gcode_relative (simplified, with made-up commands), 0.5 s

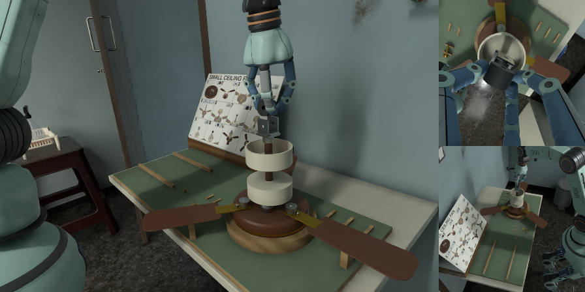R 375 -353 1070, 14 -3 -99, -25 -97 0, 26, tips 0 -43 147, 9 5 148, -9 5 147. Base. Camera -122 -612 1198, 72 60 -35, 61 -79 -8

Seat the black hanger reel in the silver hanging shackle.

G91 G1 X3.0 Y-2.4 Z-3.8 A0.0 B0.0 C0.0 S11.2
